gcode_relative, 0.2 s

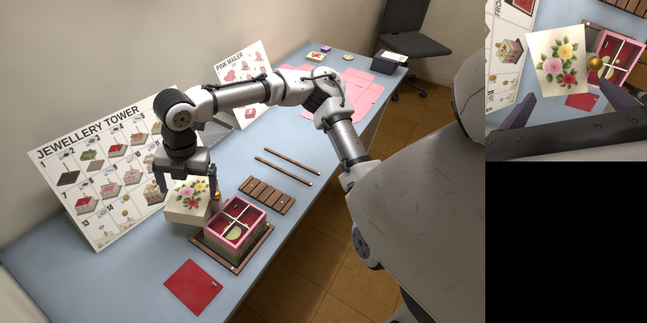R 582 275 978, -1 1 -100, -60 -80 0, 110. Base. Camera 112 413 1525, 62 -38 -69, -51 -86 1

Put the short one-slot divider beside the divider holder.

G91 G1 X-15.8 Y-23.1 Z10.9 A0.1 B0.0 C17.7 S70.0
